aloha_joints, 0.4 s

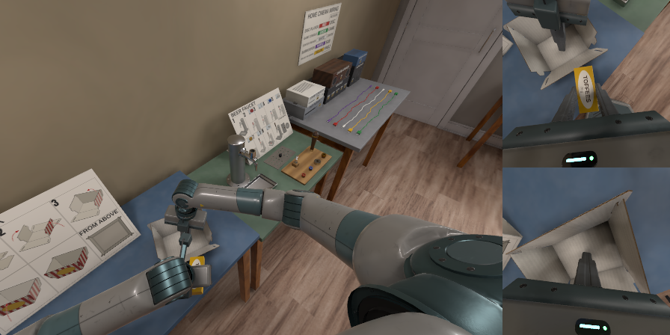R joints 45 16 -65 81 -129 80 87, 606 -15 15, 4 21 -98, -53 -82 -20, 0. L joints 43 21 -84 124 -155 95 69, 436 -12 83, 34 -15 -93, -39 -92 0, 43. Torso joints 877. Base. Camera 128 -39 786, 64 -34 -69, -47 -88 0
[0.743, 0.360, -1.469, 2.157, -2.709, 1.666, 1.204, 0.34, 0.787, 0.279, -1.128, 1.414, -2.246, 1.396, 1.511, 0.00, 0.877, 0.000, 0.000, 0.000]

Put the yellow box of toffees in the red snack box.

[0.784, 0.359, -1.428, 2.117, -2.654, 1.647, 1.165, 0.26, 0.784, 0.278, -1.128, 1.410, -2.242, 1.394, 1.507, 0.00, 0.877, 0.000, 0.000, 0.000]
